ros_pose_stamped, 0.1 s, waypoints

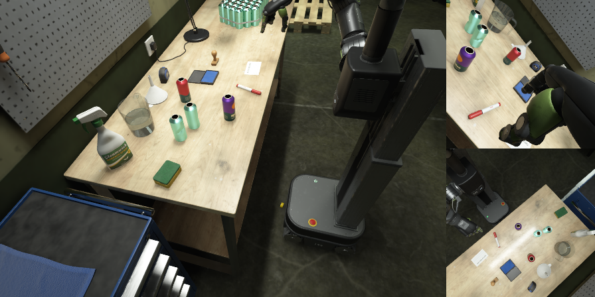R 396 -147 1189, -2 -1 -100, 98 20 -2, 45, tips 16 8 114, 17 89 112, 6 50 71, -12 47 64, -26 44 58. Camera 260 869 1661, 24 -61 -75, -96 -28 -8
pose: {position: {x: 0.3960, y: -0.1473, z: 1.1895}, orientation: {x: -0.634, y: -0.773, z: 0.011, w: 0.006}}
gripper: {position: 0.0452}
thumb: {thumb_x: 0.0161, thumb_y: 0.0084, thumb_z: 0.1135}
index: {index_x: 0.0170, index_y: 0.0891, index_z: 0.1120}
middle: {middle_x: 0.0063, middle_y: 0.0505, middle_z: 0.0708}
ring: {ring_x: -0.0120, ring_y: 0.0466, ring_z: 0.0635}
little: {little_x: -0.0256, little_y: 0.0439, little_z: 0.0583}

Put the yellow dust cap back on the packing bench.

pose: {position: {x: 0.3742, y: -0.1537, z: 1.1694}, orientation: {x: -0.553, y: -0.833, z: 0.023, w: 0.011}}
gripper: {position: 0.0449}
thumb: {thumb_x: 0.0162, thumb_y: 0.0092, thumb_z: 0.1131}
index: {index_x: 0.0164, index_y: 0.0914, index_z: 0.1113}
middle: {middle_x: 0.0063, middle_y: 0.0504, middle_z: 0.0709}
ring: {ring_x: -0.0119, ring_y: 0.0466, ring_z: 0.0636}
little: {little_x: -0.0255, little_y: 0.0439, little_z: 0.0584}
